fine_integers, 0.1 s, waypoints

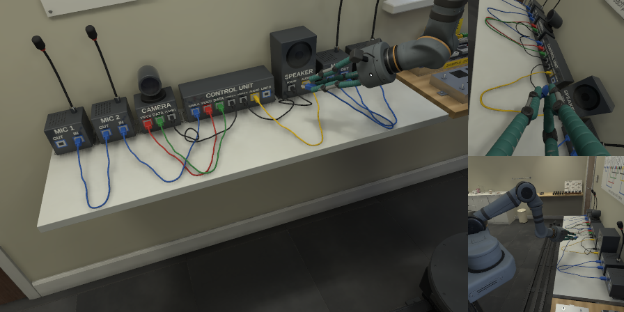R 639 1 900, 88 -11 -45, 45 -5 89, 19. Base. Camera 437 888 1389, 38 -68 -63, -91 -41 -11
63865,118,90030,16168,14398,8773,1877,0,0,0

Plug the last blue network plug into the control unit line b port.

67367,415,89546,17402,12133,7474,870,-12,-9,0
